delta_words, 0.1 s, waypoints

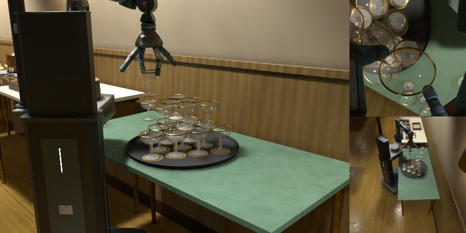R -105 204 1500, 0 100 1, -59 0 81, 84, tips 0 -52 157, 126 0 136, 0 50 158, -126 0 136. Base. Camera 1227, 0 26 97, 100 2 0

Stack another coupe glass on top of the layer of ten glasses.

R right 12 up 4 near 28 tipnear 1 cw 4 close 15t500504500m500493499r500500500 B500500499
